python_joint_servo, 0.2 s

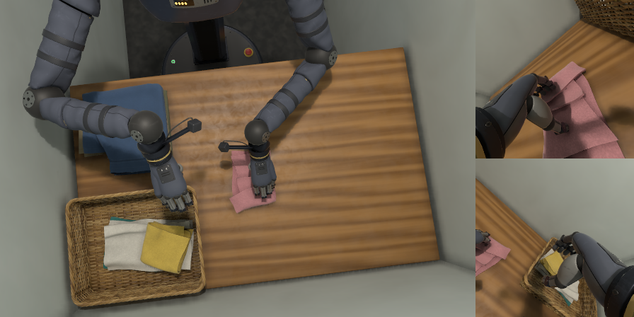R joints 68 35 -62 111 38 -82 54, 591 -91 262, 20 4 -98, 96 18 20, 65, tips 15 7 124, 21 87 125, 4 87 125, -13 88 121, -28 90 109. L joints 32 24 -50 97 6 -72 54, 585 116 24, 11 1 -99, -99 -5 -11, 85, tips 15 5 123, 21 -93 125, 4 -98 124, -13 -92 122, -27 -90 109. Torso joints 722. Base. Camera 617 47 1169, -9 1 -100, 13 99 0
right.servo_j([1.195, 0.610, -1.081, 1.940, 0.656, -1.436, 0.951])
right.gripper.move(0.065)
right.move_thumb(0.015, 0.007, 0.124)
right.move_index(0.021, 0.087, 0.125)
right.move_middle(0.004, 0.087, 0.125)
right.move_ring(-0.013, 0.088, 0.121)
right.move_little(-0.028, 0.090, 0.109)
left.servo_j([0.567, 0.427, -0.876, 1.685, 0.099, -1.264, 0.947])
left.gripper.move(0.085)
left.move_thumb(0.015, 0.005, 0.123)
left.move_index(0.021, -0.093, 0.125)
left.move_middle(0.004, -0.098, 0.124)
left.move_ring(-0.013, -0.092, 0.122)
left.move_little(-0.027, -0.090, 0.109)
torso.move(0.722)
base.move(0.000, 0.000, 0.000)

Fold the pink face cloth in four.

right.servo_j([1.195, 0.609, -1.081, 1.939, 0.657, -1.436, 0.950])
right.move_middle(0.004, 0.088, 0.125)
left.servo_j([0.575, 0.423, -0.874, 1.670, 0.110, -1.263, 0.939])
left.gripper.move(0.094)
left.move_thumb(0.015, 0.011, 0.123)
left.move_index(0.021, -0.098, 0.125)
left.move_middle(0.004, -0.101, 0.125)
left.move_ring(-0.013, -0.096, 0.122)
left.move_little(-0.028, -0.097, 0.106)
